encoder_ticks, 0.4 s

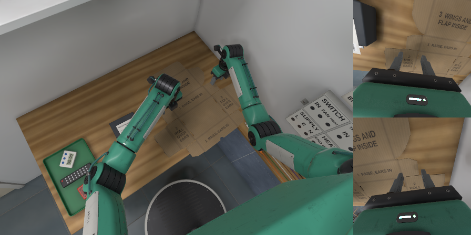R joints 27 10 7 66 10 -95 -22, 632 -382 917, 0 7 -100, 20 -98 -7, 50. L joints 41 1 -60 75 37 -93 68, 561 -73 981, 0 -7 -100, 20 -98 7, 50. Torso joints 904. Camera 241 116 1839, 29 -22 -93, -42 -90 8
2353,2165,2131,2797,2158,972,1795,50,2513,2065,1370,2900,2472,995,2819,50,904

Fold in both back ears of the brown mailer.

2345,2161,2131,2731,2163,1046,1785,50,2494,2054,1361,2838,2454,1055,2795,50,904
